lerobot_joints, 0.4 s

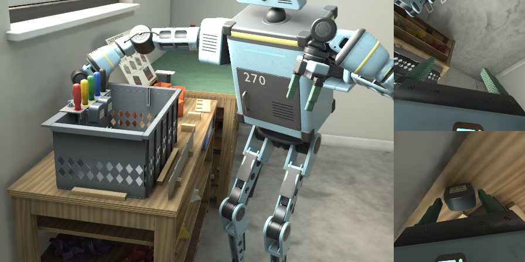R joints -66 115 39 49 132 -57 -114, 430 -678 51, -1 6 -100, -99 11 2, 86. L joints 101 60 -48 133 -79 107 -146, 368 249 365, 16 -13 -98, 63 78 0, 110. Torso joints 443. Base. Camera 1493 719 703, -75 -56 -36, -61 79 5
{"right_j1.pos": -66.4, "right_j2.pos": 115.4, "right_j3.pos": 38.6, "right_j4.pos": 48.8, "right_j5.pos": 132.1, "right_j6.pos": -57.3, "right_j7.pos": -114.0, "right_grip.pos": 78, "left_j1.pos": 100.6, "left_j2.pos": 59.9, "left_j3.pos": -48.0, "left_j4.pos": 133.0, "left_j5.pos": -78.9, "left_j6.pos": 107.3, "left_j7.pos": -146.2, "left_grip.pos": 100, "t1.pos": 443.1, "forward.pos": 0.0, "left.pos": 0.0, "turn_left.pos": 0.0}

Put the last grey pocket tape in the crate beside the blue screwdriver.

{"right_j1.pos": -66.4, "right_j2.pos": 115.2, "right_j3.pos": 38.6, "right_j4.pos": 48.9, "right_j5.pos": 132.1, "right_j6.pos": -57.3, "right_j7.pos": -114.1, "right_grip.pos": 48, "left_j1.pos": 100.6, "left_j2.pos": 59.9, "left_j3.pos": -48.0, "left_j4.pos": 133.0, "left_j5.pos": -78.9, "left_j6.pos": 107.3, "left_j7.pos": -146.2, "left_grip.pos": 100, "t1.pos": 443.1, "forward.pos": 0.0, "left.pos": 0.0, "turn_left.pos": 0.0}
